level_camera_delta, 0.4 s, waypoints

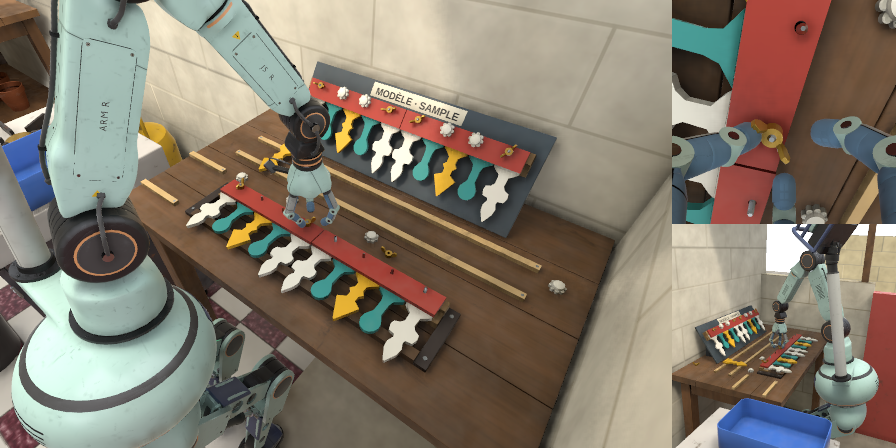R -64 616 627, 0 100 0, 79 0 61, 41, tips 0 -27 146, 26 15 147, -25 15 147. Base. Camera 676, -1 71 70, 100 2 0

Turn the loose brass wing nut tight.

R519501533500500500503t500495501i500500499m500500500 B500500500
